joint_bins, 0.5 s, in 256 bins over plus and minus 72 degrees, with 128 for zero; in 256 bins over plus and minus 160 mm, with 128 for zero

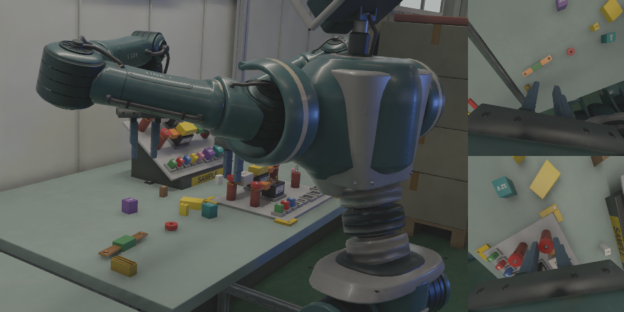R joints 106 24 -118 102 -79 67 164, 433 -81 75, 0 0 -100, 100 -3 0, 28. L joints 119 70 -104 130 -73 95 34, 328 268 201, -1 1 -100, -43 -90 0, 28. Torso joints 369. Base. Camera -612 906 480, 71 -67 -24, -67 -74 7

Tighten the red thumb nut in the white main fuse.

128 128 128 128 128 128 129 100 128 128 128 128 128 128 128 64 128 128 128 128
